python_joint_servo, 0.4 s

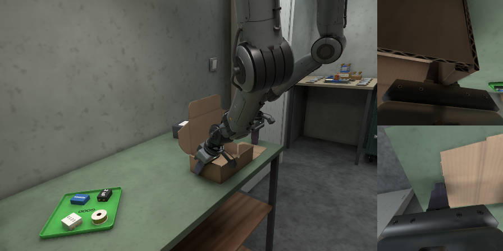R joints -9 16 -1 65 -25 -52 25, 297 -346 12, 1 0 -100, 1 100 0, 0. L joints -10 -5 -37 58 28 -21 16, 330 42 24, 54 -1 -84, 1 100 0, 13. Torso joints 774. Base. Camera -206 640 483, 66 -68 -32, -73 -68 -6
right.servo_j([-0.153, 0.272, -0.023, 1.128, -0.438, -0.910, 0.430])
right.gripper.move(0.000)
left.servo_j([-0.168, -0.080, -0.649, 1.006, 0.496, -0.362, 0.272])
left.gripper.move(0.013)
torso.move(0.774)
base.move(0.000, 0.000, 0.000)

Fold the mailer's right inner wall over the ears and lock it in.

right.servo_j([-0.176, 0.265, -0.021, 1.182, -0.442, -0.942, 0.446])
right.gripper.move(0.004)
left.servo_j([-0.156, -0.085, -0.647, 0.954, 0.492, -0.317, 0.290])
left.gripper.move(0.003)
torso.move(0.773)
